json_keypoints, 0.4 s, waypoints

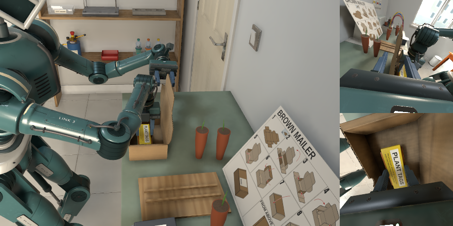R 447 -1 896, 0 0 -100, 100 -1 0, 43. L 535 100 1051, -1 -98 -18, -100 -1 8, 46. Base. Camera 381 -936 1609, 14 82 -55, 99 -14 5
{"right": {"points": [446.7, -0.8, 1016.3, 415.7, -0.6, 896.2, 478.8, -1.3, 896.4]}, "left": {"points": [536.4, 218.2, 1072.4, 502.3, 100.0, 1053.4, 568.1, 100.4, 1047.9]}, "base": [0.0, 0.0, 0.000]}

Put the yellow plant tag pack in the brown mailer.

{"right": {"points": [447.1, -1.0, 1012.9, 420.7, -0.8, 892.8, 474.1, -1.4, 893.0]}, "left": {"points": [535.1, 200.7, 1073.7, 501.5, 82.4, 1054.2, 567.3, 83.1, 1048.5]}, "base": [0.1, -0.2, 0.000]}
